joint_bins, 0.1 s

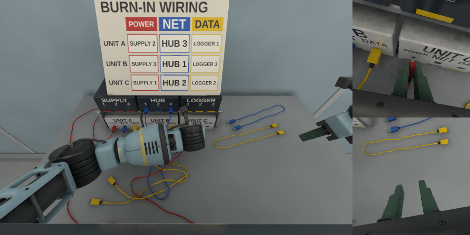R joints 95 86 -69 127 86 -78 21, 410 -384 199, 29 10 -95, 34 -94 0, 28. L joints 77 5 -82 87 15 -85 81, 550 -46 32, 67 0 -74, 1 -100 0, 11. Torso joints 453. Base. Head 0 48. Camera 164 0 547, 67 0 -74, 0 -100 0

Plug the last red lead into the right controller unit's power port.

128 128 128 128 128 128 128 65 129 127 129 125 129 130 127 0 128 128 128 128 128 128
